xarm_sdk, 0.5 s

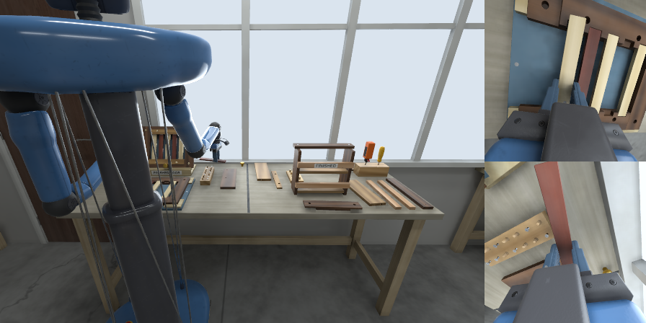R 453 -565 81, 1 0 -100, 68 -73 1, 27. L 372 -29 56, 20 -31 -93, -52 -84 17, 27. Base. Camera -844 13 648, 79 -48 -38, -52 -85 0
right.set_servo_cartesian([453.0, -564.8, 80.7, 179.5, -0.3, 42.8])
right.set_gripper_position(242)
left.set_servo_cartesian([371.9, -28.5, 56.0, 169.6, -19.1, -28.6])
left.set_gripper_position(242)
base.move(0.0, 0.0, 0.0)

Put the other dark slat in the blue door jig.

right.set_servo_cartesian([374.0, -473.5, 82.3, 180.2, 0.0, -4.0])
right.set_gripper_position(0)
left.set_servo_cartesian([371.8, -28.7, 56.9, 169.7, -19.1, -28.7])
left.set_gripper_position(0)
base.move(-0.1, 0.0, 0.0)
